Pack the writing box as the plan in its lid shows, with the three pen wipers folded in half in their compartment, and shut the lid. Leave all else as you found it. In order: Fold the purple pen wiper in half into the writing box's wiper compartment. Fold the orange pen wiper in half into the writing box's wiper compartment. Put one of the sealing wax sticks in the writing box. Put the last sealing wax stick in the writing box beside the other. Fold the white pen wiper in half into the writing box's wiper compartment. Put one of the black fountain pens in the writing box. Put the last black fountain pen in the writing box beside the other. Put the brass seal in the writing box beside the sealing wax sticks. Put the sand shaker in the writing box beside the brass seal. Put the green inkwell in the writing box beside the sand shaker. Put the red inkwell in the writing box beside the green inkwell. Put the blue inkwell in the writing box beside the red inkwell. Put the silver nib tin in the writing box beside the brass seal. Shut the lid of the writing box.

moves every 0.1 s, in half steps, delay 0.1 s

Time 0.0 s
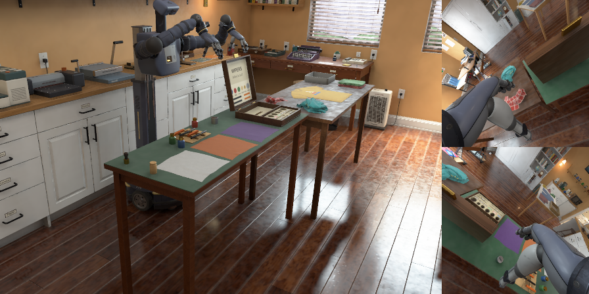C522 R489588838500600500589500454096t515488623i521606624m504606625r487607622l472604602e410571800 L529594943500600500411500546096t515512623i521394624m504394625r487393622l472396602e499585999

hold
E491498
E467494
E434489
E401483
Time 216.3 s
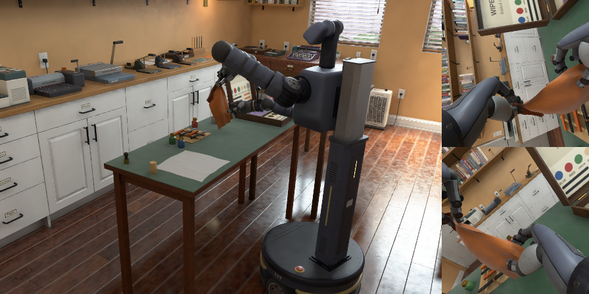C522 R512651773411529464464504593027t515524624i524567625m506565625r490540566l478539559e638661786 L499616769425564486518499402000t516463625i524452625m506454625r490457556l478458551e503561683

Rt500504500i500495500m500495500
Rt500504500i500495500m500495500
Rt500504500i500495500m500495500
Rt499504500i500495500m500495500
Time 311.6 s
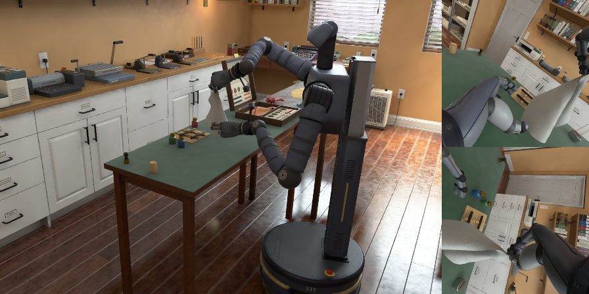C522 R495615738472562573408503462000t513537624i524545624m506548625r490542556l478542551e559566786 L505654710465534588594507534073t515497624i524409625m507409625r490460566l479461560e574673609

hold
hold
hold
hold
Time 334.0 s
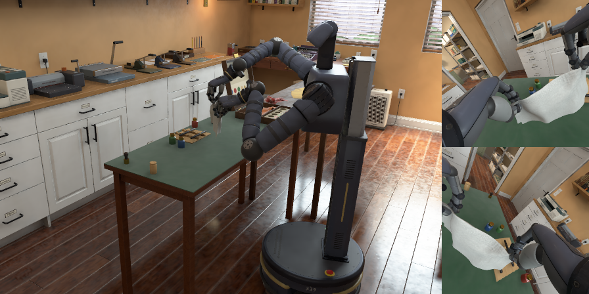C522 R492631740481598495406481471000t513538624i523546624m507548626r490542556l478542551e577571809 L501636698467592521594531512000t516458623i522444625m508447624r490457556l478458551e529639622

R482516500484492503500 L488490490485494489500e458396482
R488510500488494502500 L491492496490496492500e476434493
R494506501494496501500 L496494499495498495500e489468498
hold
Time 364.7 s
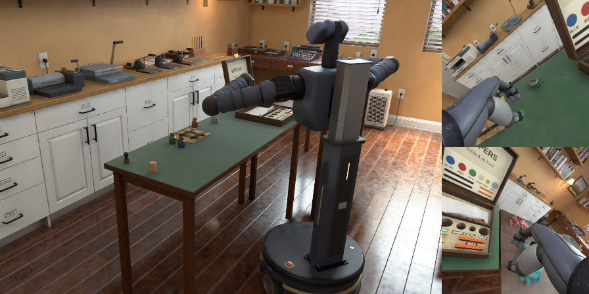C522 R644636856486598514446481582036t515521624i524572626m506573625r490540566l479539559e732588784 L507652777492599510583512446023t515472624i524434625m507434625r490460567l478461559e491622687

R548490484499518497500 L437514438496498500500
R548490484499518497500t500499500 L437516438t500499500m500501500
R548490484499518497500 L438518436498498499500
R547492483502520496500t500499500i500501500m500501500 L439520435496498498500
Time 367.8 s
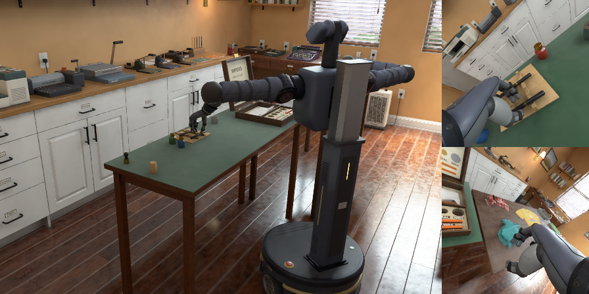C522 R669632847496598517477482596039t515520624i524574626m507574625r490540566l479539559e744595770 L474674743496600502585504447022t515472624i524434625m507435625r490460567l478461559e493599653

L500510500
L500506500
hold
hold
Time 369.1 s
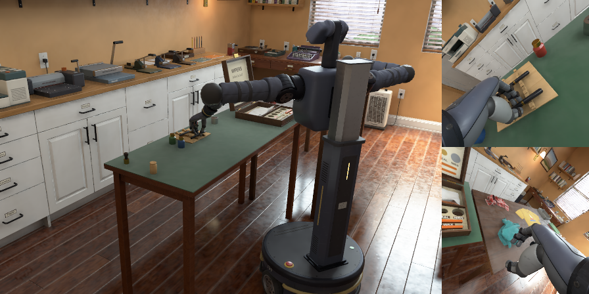C522 R669632847496598517477482596039t515520624i524574626m507574625r490540566l479539559e744595770 L474676743496600501585504447009t515467625i524443626m507443626r490460567l478461559e493600653

Lt501488496i499504498m499505497r500500497l501499498
Lt501486495i499506498m499506497
Lt501487496r500500497l501499497
Li499506498m500507497r500500497
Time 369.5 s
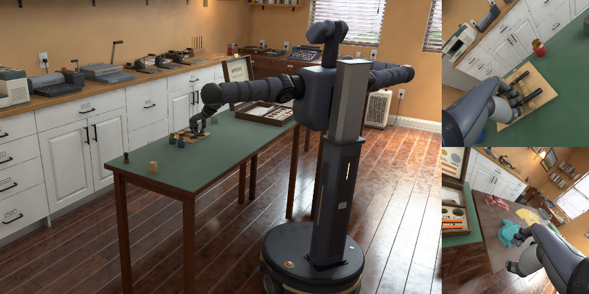C522 R669632847496598517477482596039t515520624i524574626m507574625r490540566l479539559e744595770 L474676743496600501585504447007t515465624i524443625m506443625r490460564l479460557e493600653

Lr500500497l500500498
Lr500500497l500500498
hold
Lr500500497l500499498
hold
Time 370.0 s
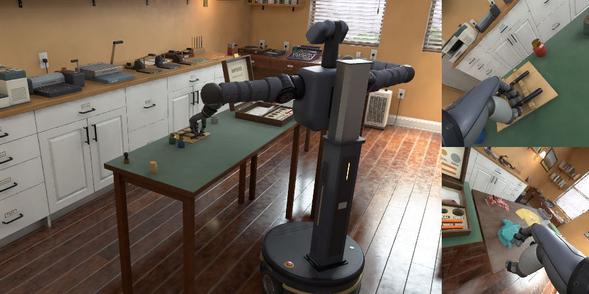C522 R669632847496598517477482596039t515520624i524574626m507574625r490540566l479539559e744595770 L474676743496600501585504447007t515465624i524443625m506443625r490460559l479460554e493600653

Lr500499498l500499498
L500496500
L500492500501498498500
L500488500r499499499l500499499
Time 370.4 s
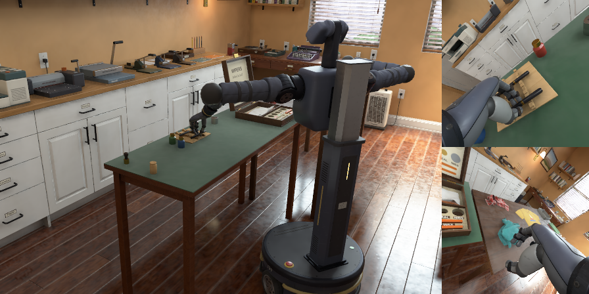C522 R669632847496598517477482596039t515520624i524574626m507574625r490540566l479539559e744595770 L474675743497600502585504448007t515465624i524443625m506443625r490459558l478459552e493600653

L500484500
L501480498
L503476499r500499499
L507474503
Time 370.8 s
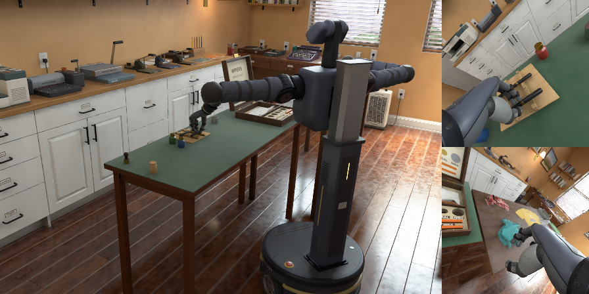C522 R669632847496598517477482596039t515520624i524574626m507574625r490540566l479539559e744595770 L474671743497600502585503448007t515465624i524443625m506443625r490458557l478458551e493598652

L510472507
L512472507
L513476506
L509484504
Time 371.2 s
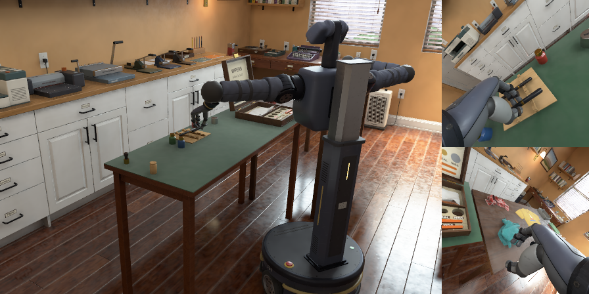C522 R669632847496598517477482596039t515520624i524574626m507574625r490540566l479539559e744595770 L477666744497600502585503448007t515465624i524443625m506443625r490458556l478458551e493597652

L506490502
L501496503501500498500
hold
L500500500
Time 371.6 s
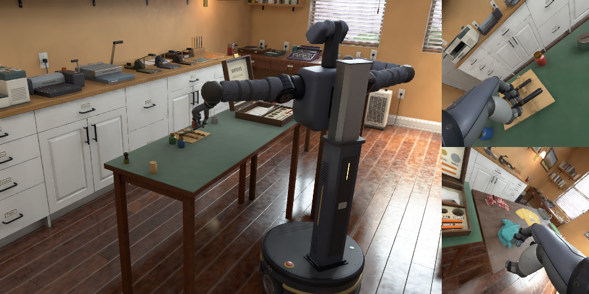C522 R669632847496598517477482596039t515520624i524574626m507574625r490540566l479539559e744595770 L477664745498600502585503448007t515465624i524443625m506443625r490458556l478458551e493597652

hold
L504498502
L510498507
L526494516
L541490526
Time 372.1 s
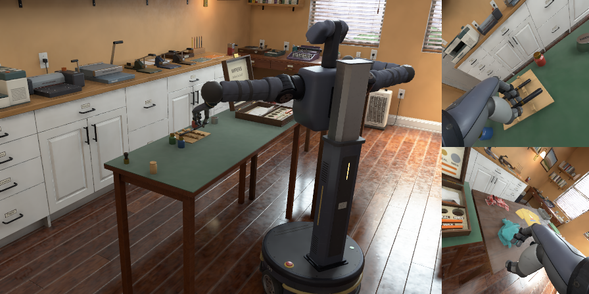C522 R669632847496598517477482596039t515520624i524574626m507574625r490540566l479539559e744595770 L479664746498600502585503448007t515465624i524443625m506443625r490458556l478458551e493599653

L555486534
L567486542499500502500
L572486546e488556564
L573486547
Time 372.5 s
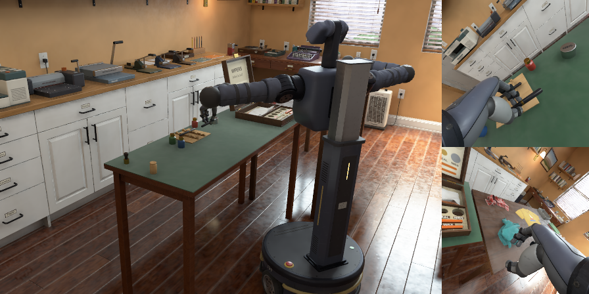C522 R669632847496598517477482596039t515520624i524574626m507574625r490540566l479539559e744595770 L491661753497600502585504448007t515465624i524443625m506443625r490458556l478458551e491610663

L572486546
L572488544
L573490547
L573492547
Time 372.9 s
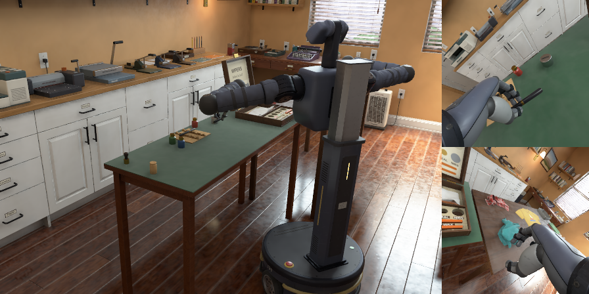C522 R669632847496598517477482596039t515520624i524574626m507574625r490540566l479539559e744595770 L507658763497600502585504448007t515465624i524443625m506443625r490458556l478458551e491621681

L573494547
L572494546e521532592
L572496544e528524592
L572498544e529510591
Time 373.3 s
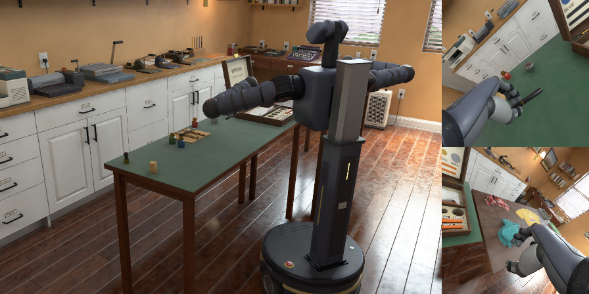C522 R669632847496598517477482596039t515520624i524574626m507574625r490540566l479539559e744595770 L522657773497600502585504448007t515465624i524443625m506443625r490458556l478458551e496629701

L574500545e529496591
L574500545e525474589
L575502543e527460588
L575502543e532458583
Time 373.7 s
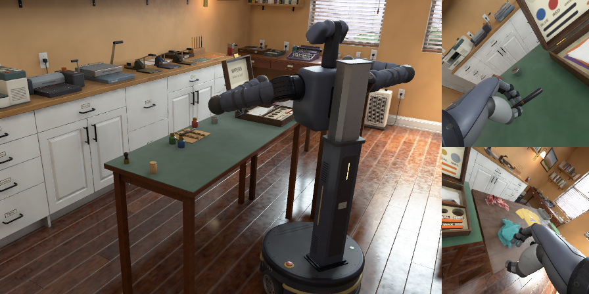C522 R669632847496598517477482596039t515520624i524574626m507574625r490540566l479539559e744595770 L538657783497600502585504448007t515465624i524443625m506443625r490458556l478458551e501625720

L575502543e540464580
L577502544e547472577
L577504544e553476573
L575504543e554474567
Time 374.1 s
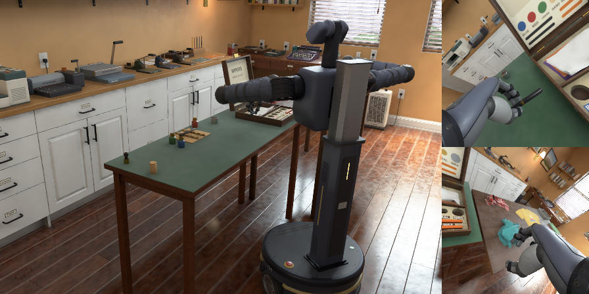C522 R669632847496598517477482596039t515520624i524574626m507574625r490540566l479539559e744595770 L554658792497600502585504448007t515465624i524443625m506443625r490458556l478458551e512618737

L572506544e556464563
L572506546e561456561
L571506548e563454555
L568506549e566454550
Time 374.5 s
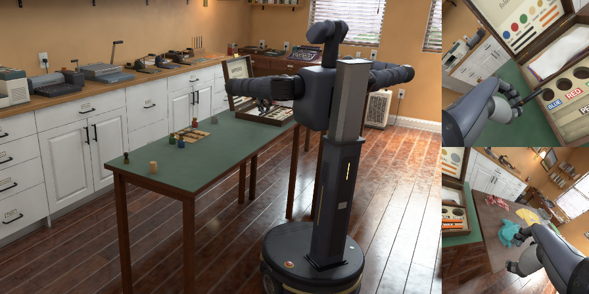C522 R669632847496598517477482596039t515520624i524574626m507574625r490540566l479539559e744594770 L570659802497600501585504448007t515465624i524443625m506443625r490458556l478458551e525610750

L566510550e570466545
L562514553e569490536
L556518552e571506533
Re500498500 L549520547e563516525
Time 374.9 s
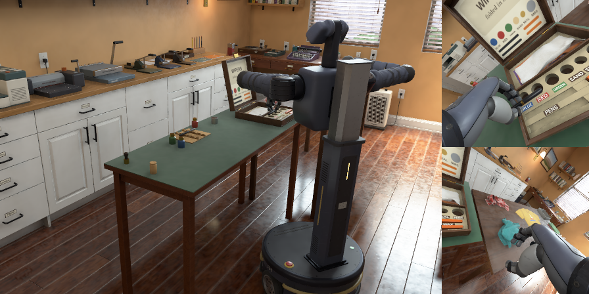C522 R669632847496598517477482596039t515520624i524574626m507574625r490540566l479539559e744595770 L584662813497600501585504448007t515465624i524443625m506443625r490458556l478458551e540606759

L538518538e550524515
L526512526
L512510512
hold
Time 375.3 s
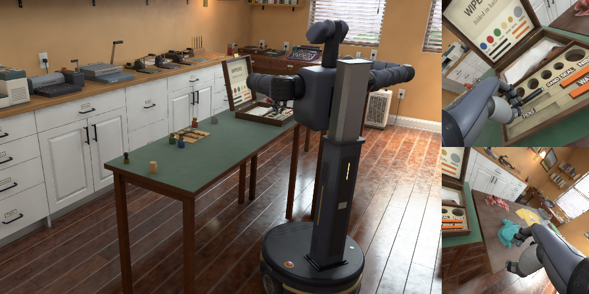C522 R669632847496598517477482596039t515520624i524574626m507574625r490540566l479539559e744594770 L591665820497600501585503448007t515465624i524443625m506443625r490458556l478458551e548609761

hold
hold
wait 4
L501502498
L501504498500502500500
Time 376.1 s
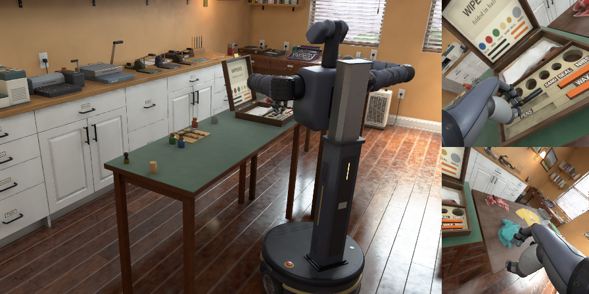C522 R669632847496598517477482596039t515520624i524574626m507574625r490540566l479539559e744594770 L591665820497600502585504448007t515465624i524443625m506443625r490458556l478458551e548609761

L501510498500504500500
L501514498500504500500
L501516498500504500500
L500514500
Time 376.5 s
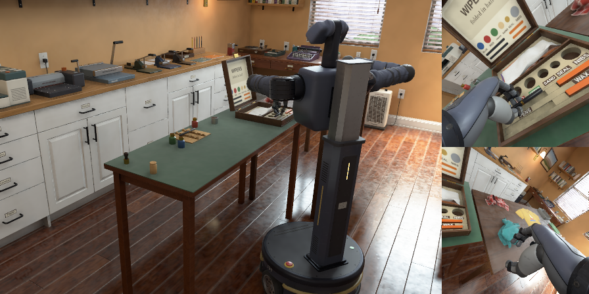C522 R669632847496598517477482596039t515520624i524574626m507574625r490540566l479539559e744594770 L591668820497600502584504446007t515465624i524443625m506443625r490458556l478458551e548611761

L500512500
L500510500
L501506498
L500504500
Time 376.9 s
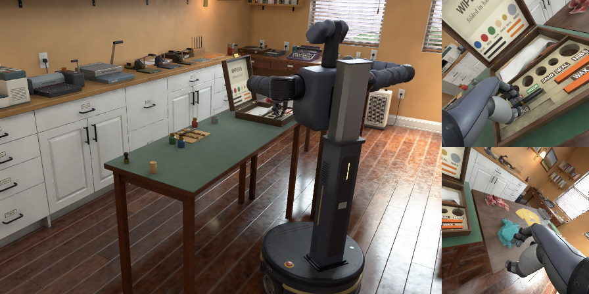C522 R669632847496598517477482596039t515520624i524574626m507574625r490540566l479539559e744594770 L591670820497600502584504445007t515465624i524443625m506443625r490458556l478458551e548612761

hold
L500500500
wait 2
Lt501493498i499503499m500503499
Lt500499500i500501500m500501500
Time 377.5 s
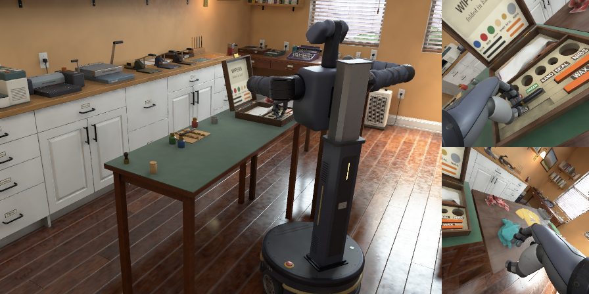C522 R669632847496598517477482596039t515520624i524574626m507574625r490540566l479539559e744594770 L592671820497600502584504445007t515465624i524443625m506443625r490458556l478458551e548612761

Lt500502500i500498500m500499500
Lt500503500i500497500m500497500
Lt500503500i500496500m500496500
Lt500503500i500496500m500495500
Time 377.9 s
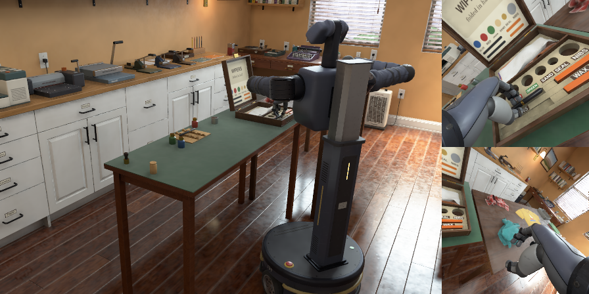C522 R669632847496598517477482596039t515520624i524574626m507574625r490540566l479539559e744594770 L592671820497600502584504445012t515468624i524440625m507441626r490458556l478458551e548612761

Lt500501500i500497500r500502503l500500503
Lr500502506l501502505
Lr500501505l501503506
Lr500500503
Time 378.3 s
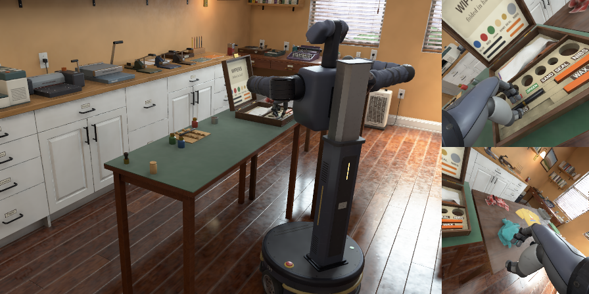C522 R669632847496598517477482596039t515520624i524574626m507574625r490540566l479539559e744594770 L592671820497600502584504445018t515470624i524437625m507437626r490460561l478459555e548612761

Lr500500502l500500502
Lr500500502l500500502
Lr500500502
Lr500500502
Lr500500502
L500498500
L500492500
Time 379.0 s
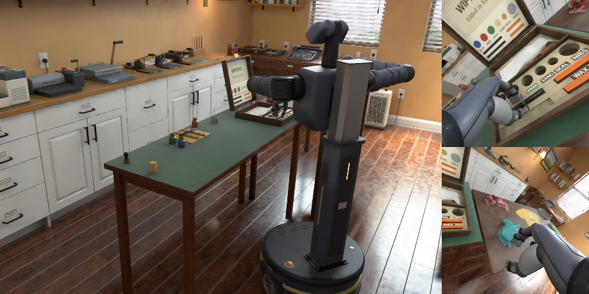C522 R669632847496598517477482596039t515520624i524574626m507574625r490540566l479539559e744594770 L591671820497600502584504445018t515470624i524437625m507437626r490460565l478461559e548612761

L499484497t500501500i500499500m500499500
L495474496
L489468495
L481466489
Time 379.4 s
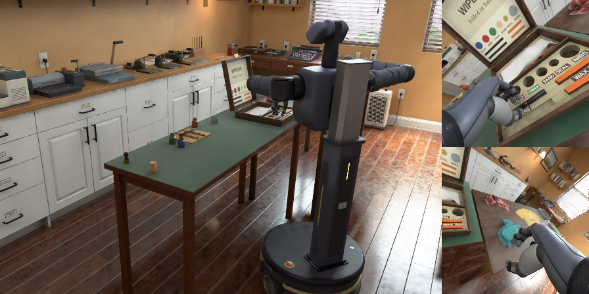C522 R669632847496598517477482596039t515520624i524574626m507574625r490540566l479539559e744594770 L591667820497600502584504445020t515471624i524436625m507436626r490460566l478461559e546610760

L465466481500498500500t500501500i500499500m500499500e461476490
L445468470
L432472462
L424478459e425470466
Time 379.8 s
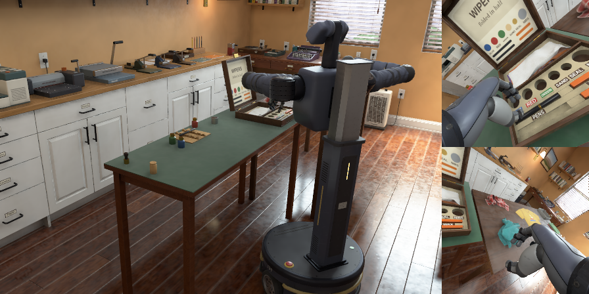C522 R669632847496598517477482596039t515520624i524574626m507574625r490540566l479539559e744594770 L582660815497600502584504446021t515471624i524435625m507435626r490460566l478461559e535606756

L422486458e425458461
Re499496502 L422494458498498499500e429474457
L424500459e432492451
L422500458e430496444
